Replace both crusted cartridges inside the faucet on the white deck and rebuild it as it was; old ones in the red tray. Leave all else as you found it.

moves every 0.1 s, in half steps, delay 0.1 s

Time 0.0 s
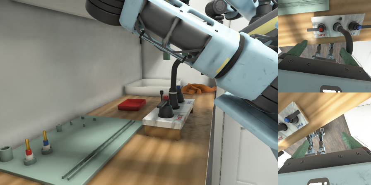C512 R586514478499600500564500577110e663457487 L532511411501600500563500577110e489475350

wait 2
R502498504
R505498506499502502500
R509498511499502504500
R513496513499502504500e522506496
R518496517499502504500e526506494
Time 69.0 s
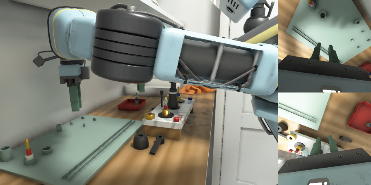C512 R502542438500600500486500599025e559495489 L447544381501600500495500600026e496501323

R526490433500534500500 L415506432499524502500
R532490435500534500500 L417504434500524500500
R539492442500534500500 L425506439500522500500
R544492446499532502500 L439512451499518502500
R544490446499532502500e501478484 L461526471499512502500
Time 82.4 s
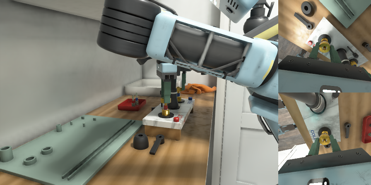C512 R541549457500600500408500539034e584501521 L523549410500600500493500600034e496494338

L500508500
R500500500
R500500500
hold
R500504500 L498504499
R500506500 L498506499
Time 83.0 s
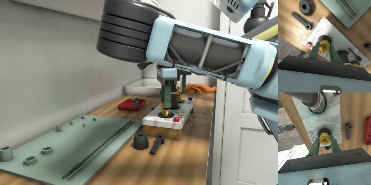C512 R541550457500600500408500539034e584502521 L523551410500600500493500600034e496495338

R500508500 L498508499
R500508500 L500508500
R502510501 L500510500
R500510500 L500510500
R500508500 L500508500
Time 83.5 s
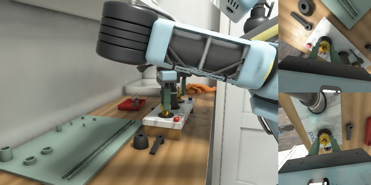C512 R541552457500600500408500539034e584503521 L523553410500600500494500600034e495496338

R500508500 L500508500
hold
hold
R501502498500522500500 L500502500500520500500
R501502498502548501500e503486499 L500502500500546500500
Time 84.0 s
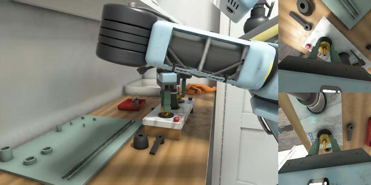C512 R541553457500600500411500545034e584504521 L523554410500600500499500600034e495497338

R501502498502576501500 L498502499498576499500e499506502
R501502498502600501500 L498502499498600499500
R501502498500612500500 L498502499497612501500
R501502498500614500500 L498502499499612502500
R501502498502612501500e504480498 L499502497497612501500e498512503
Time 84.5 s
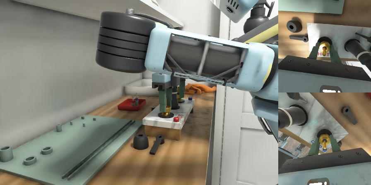C512 R541553457500600500468500595034e584500521 L523554410500600500569500572034e494501338

R501502498502614501500 L499502497497614501500
R501502498502614501500 L499502497499614502500
R502502497500604500510e502484497 L498502499499604502510e501514503
R502502497500546500508 L498502499499548502508
R498500499500480500500 L498502499499480502500
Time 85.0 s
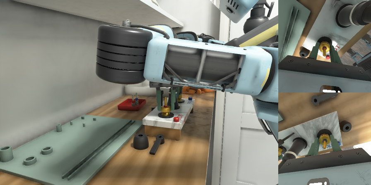C512 R542554457500600500559500581044e585496520 L523554410500600500599500485043e493504339

R499500502500430500500 L500500500500428500500
R500500500500402500500e496512502 L500500500500400500500e504486498
R500500500501390498500 L500498500502390501500
R500500500500386500500 L500498500502386501500e504480498
R500500500498386499500 L500500500502388501500
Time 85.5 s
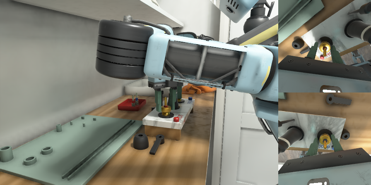C512 R541554457500600500487500599042e584500521 L523554410500600500582500557042e494501338

R500500500500386500500e497512501 L500500500500388500500e504480498
R500500500500388500500 L500500500501388498500
R500500500500398500484 L500500500503396499484
R500500500500454500500 L500500500502454501500
R500500500500520500500 L500500500500520500500e500500500
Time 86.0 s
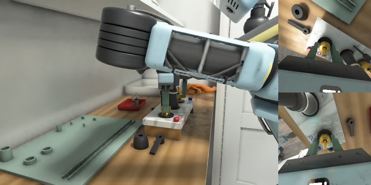C512 R541554457500600500412500547034e584504521 L523554410500600500501500600034e495497338

R500500500500572500500e502482497 L498500499498572499500
R501500498500600500500 L498500499497600501500
R501500498500610500500 L498500499499610502500e496518502
R501500498500612500500 L498500499497612501500
R501500498500614500500e502482497 L498500499497614501500e499510504
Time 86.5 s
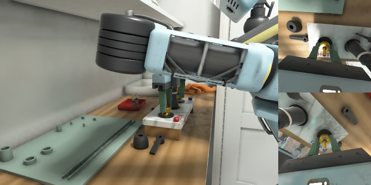C512 R541554457500600500467500594034e584500521 L523555410500600500569500573034e494501338

R501500498500614500500 L498500499499614502500
R502500497502614501500 L498500499499614502500
R502500497501606498500e502482497 L498500499499606502500
R502500497501568498500 L498500499499568502500
L498500499499526502500
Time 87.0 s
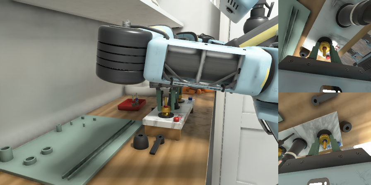C512 R541554458500600500561500579034e585496520 L523555410500600500598500482034e493505339

R502500497500504500500
hold
hold
R500500500500500500500
hold
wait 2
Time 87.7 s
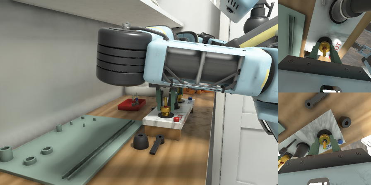C512 R541554458500600500566500575034e586495520 L523555410500600500597500477034e493505339

R501500498498476499510 L498500499500478500510
R499500497498450499508 L498500499500452500508
R499500497500422500500 L499500497502422501500
R501500498500400500500e496512499 L501500498501400503500e503480499
R503500499501390498500 L500500500500390500500
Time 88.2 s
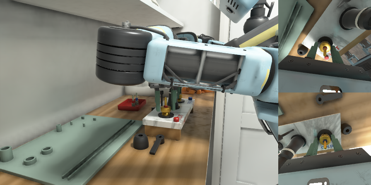C512 R541554457500600500518500598042e585498521 L523555410500600500596500529042e494503339

R500500500500386500500 L501500503500386500500
R497500501498386499500e496516502 L500500500502386501500e504482498
R499500502498388499500 L500500500502386501500
R500500500500388500500 L500500500503386499500
R501502498500398500484e497512501 L500500500503398499484e504486498
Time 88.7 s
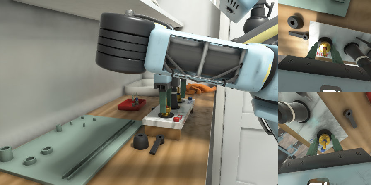C512 R541554457500600500418500557042e584503521 L523555410500600500513500599041e494499338

R500500500500454500500 L500500500500456500500
R500500500500520500500 L500500500500520500500
R500500500500572500500 L500500500500572500500
R500500500502600501500e504484498 L501500498497600501500e497512505
R500500500502610501500 L501500498497610501490
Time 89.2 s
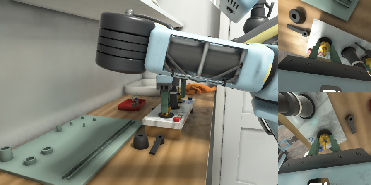C512 R541554457500600500441500580034e584502521 L523555410500600500544500590034e494500338

R500500500500612500500 L501500498497612501500e498510503
R501500498500614500500 L499500497497614501500
R501500498502614501500e504480498 L499500497497614501500
R501500498502612501500 L499500497497612501500
R501500498502602501510 L499500497497602501510e498512506
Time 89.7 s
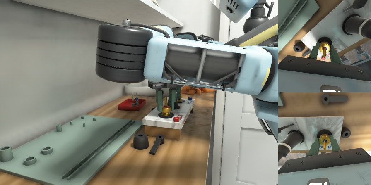C512 R541554458500600500548500588034e585497521 L523555411501600501600499497034e493505339

R501500498501546498508 L499500497499546502508
R501500498501480498500 L498500499499480502500
R500500500500430500500e499508502 L500500500499430502500
R500500500498400499500 L501500503500400500500e503482502
R500500500498388499500 L502500501502388501500
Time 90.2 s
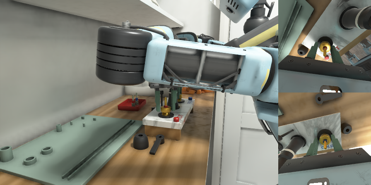C512 R541554457500600500518500598042e585498521 L523555410500600500596500529042e494503339

R500498500500386500500 L500498500502386501500
R500500500500386500500e499514502 L498500499501386498500e502484497
R500500500500386500500 L499500502503386499500
R500500500500388500500 L500500500502388501500e504482498
R500500500498398499484 L501500498500398500484
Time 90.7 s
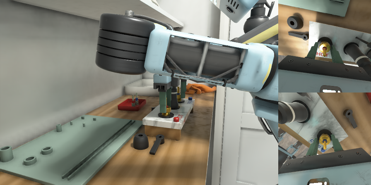C512 R541554457500600500418500558042e584503521 L523555410500600500514500599041e494499338

R500500500500454500500 L500500500500454500500
R500502500500518500500e501492498 L500500500500518500500
R500502500500570500500 L500500500500572500500e498506499
R500502500500600500500 L500502500500600500500
R500502500502612501500 L498502499498612499500
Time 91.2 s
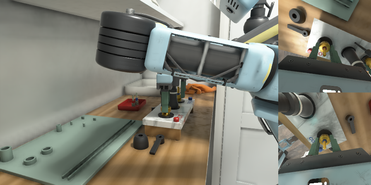C512 R541554457500600500440500580034e584501521 L523555410500600500544500590034e494500338

R500502500502614501500 L498502499497612501500e496516499
R501502498500614500500 L498502499497612501500
R501502498500614500500e502480494 L498502499497614501500
R501502498503612499500 L498502499499612502500
R501502498503606499500 L498502499499606502500e499508502
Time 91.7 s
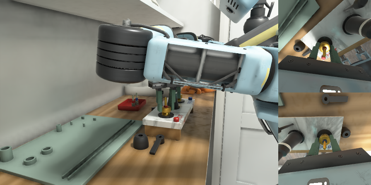C512 R541554457500600500539500592034e585497521 L523555410500600500600500508034e493505339

R501502498500568500500 L498502499499568502500
R501502498500524500500 L498502499499526502500
hold
hold
R500500500500500500500
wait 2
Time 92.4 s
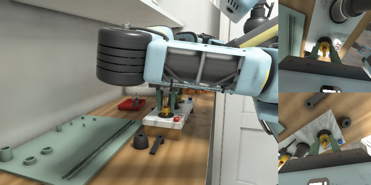C512 R541554458500600500565500576034e585496520 L523555410500600500597500477034e493505339

hold
R501500498500478500510 L498500499500478500510
R499500497500452500508 L498500499500452500508
R499500497500422500500 L500500500502422501500
R500500500500400500500e496514502 L500500500501400503500e504482498
R500502500500390500500 L500500500500388500500
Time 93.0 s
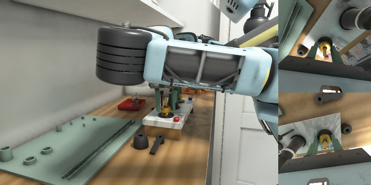C512 R541554457500600500517500598042e585499521 L523555410500600500596500530042e494503339

R500500500500388500500 L500500500500388500500e503484499
R500500500499386497500 L500502500502386501500
R500500500499386497500e497512501 L500500500502386501500e504480498
R500502500500386500500 L500500500503386499500
R500500500500398500484 L500498500503398499484
